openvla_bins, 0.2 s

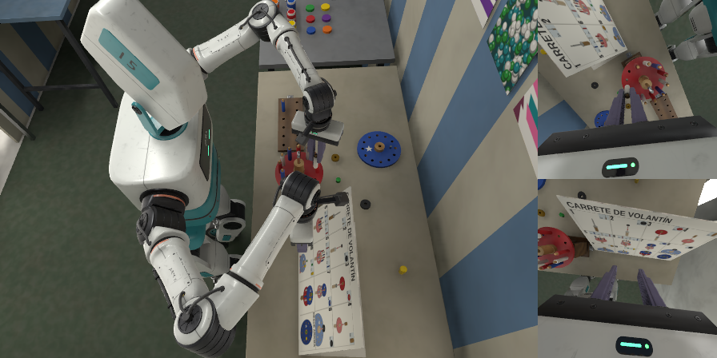R 84 148 957, 9 49 87, -4 87 -49, 48. L 139 -66 1121, 8 48 87, -92 -30 25, 13. Base. Camera 1226, -8 -49 -87

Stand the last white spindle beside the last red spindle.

128 128 128 128 128 128 96 131 145 155 128 128 128 16 128 128 128
